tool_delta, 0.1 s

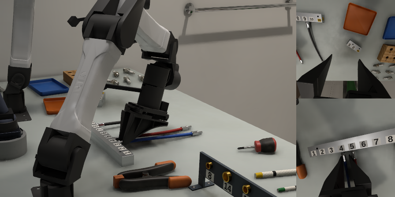R -52 456 1121, -24 94 -24, -46 11 88, 19. L -130 323 1419, -1 100 1, -34 -2 94, 75. Camera 1278, 1 30 95, 100 -2 0

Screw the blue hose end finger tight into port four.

R498496499461502488499 L500500500
